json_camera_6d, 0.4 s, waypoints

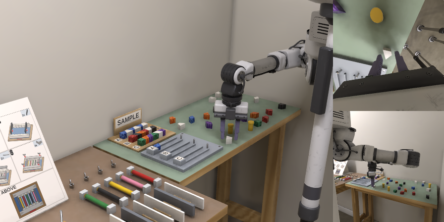R 218 85 1639, -1 93 37, 98 7 -16, 35. Base. Camera 701, 1 -93 -36
{"arm": {"position": [0.218, 0.085, 1.639], "rotation": [0.176, -0.361, 0.916, 0.984, 0.073, -0.161], "gripper": 0.035}, "base": [0.000, 0.000, 0.000]}

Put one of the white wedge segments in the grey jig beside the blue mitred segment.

{"arm": {"position": [0.218, 0.094, 1.643], "rotation": [0.180, -0.358, 0.916, 0.984, 0.078, -0.163], "gripper": 0.013}, "base": [0.000, 0.000, 0.000]}
